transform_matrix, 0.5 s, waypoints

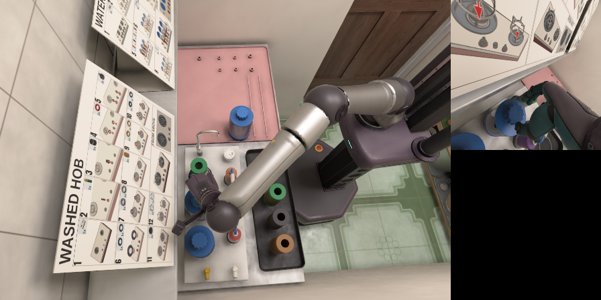R 691 201 1044, 1 0 -100, 35 -94 0, 45, tips 15 16 124, 23 75 126, 6 76 126, -10 43 56, -22 42 51. Base. Camera 665 402 1881, -8 -37 -92, -99 14 3
matrix: 0.937 0.349 0.005 0.691 0.349 -0.937 -0.003 0.201 0.004 0.005 -1.000 1.044; gripper: 0.045; thumb: 0.015 0.016 0.124; index: 0.023 0.075 0.126; middle: 0.006 0.076 0.126; ring: -0.010 0.043 0.056; little: -0.022 0.042 0.051
base: 0.000 0.000 0.000

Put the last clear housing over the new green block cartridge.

matrix: 0.689 0.725 0.009 0.560 0.725 -0.688 -0.012 0.055 -0.003 0.015 -1.000 1.048; gripper: 0.074; thumb: 0.015 0.003 0.124; index: 0.023 0.091 0.126; middle: 0.006 0.092 0.126; ring: -0.009 0.039 0.065; little: -0.021 0.039 0.058
